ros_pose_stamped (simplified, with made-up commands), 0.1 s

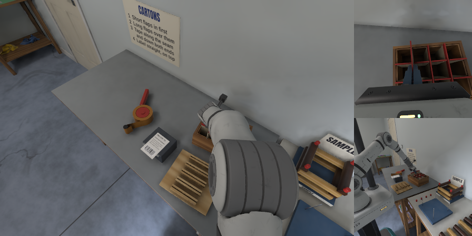R -106 720 126, 9 53 -84, 99 -15 1, 2. Base. Head 111 53. Camera -103 219 786, -21 56 -80, 93 36 0
pose: {position: {x: -0.1064, y: 0.7202, z: 0.1257}, orientation: {x: -0.728, y: -0.626, z: -0.216, w: 0.179}}
gripper: {position: 0.0019}
base: {forward: 0.0000, left: 0.0000, turn_left: 0.000}
head: {pan: 1.937, tilt: 0.933}

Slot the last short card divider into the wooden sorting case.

pose: {position: {x: -0.1073, y: 0.7199, z: 0.0995}, orientation: {x: -0.729, y: -0.625, z: -0.215, w: 0.181}}
gripper: {position: 0.0000}
